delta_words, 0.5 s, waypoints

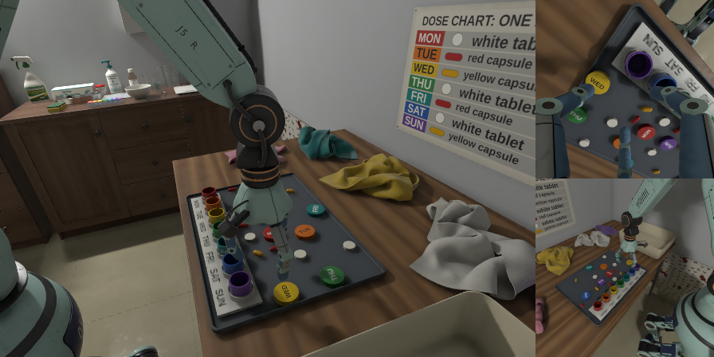R -25 372 406, -1 100 0, -48 0 88, 84, tips 0 -56 147, 41 24 147, -41 24 146. Camera 1220, -3 48 88, 100 6 0

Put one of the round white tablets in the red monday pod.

R right 36 down 12 away 28 cw 3 close 41t500520490i481489486m519489486
